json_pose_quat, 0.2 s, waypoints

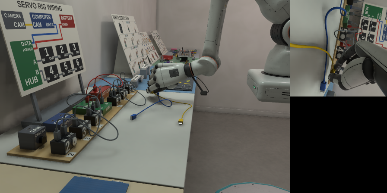R 622 7 43, 64 -58 -50, 71 70 8, 0, tips 34 51 177, 31 84 178, 8 53 98, -14 52 85, -30 52 79. Base. Camera 392 1161 344, 22 -94 -28, -97 -23 1
{"arm": {"position": [0.622, 0.007, 0.043], "rotation": [0.474, 0.350, 0.792, -0.159], "gripper": 0.000, "thumb": [0.034, 0.051, 0.177], "index": [0.031, 0.084, 0.178], "middle": [0.008, 0.053, 0.098], "ring": [-0.014, 0.052, 0.085], "little": [-0.030, 0.052, 0.079]}, "base": [0.000, 0.000, 0.000]}

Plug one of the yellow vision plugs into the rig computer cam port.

{"arm": {"position": [0.614, -0.005, 0.045], "rotation": [0.459, 0.394, 0.768, -0.212], "thumb": [0.028, 0.054, 0.176], "index": [0.031, 0.083, 0.178], "ring": [-0.014, 0.051, 0.086], "little": [-0.029, 0.052, 0.079]}}
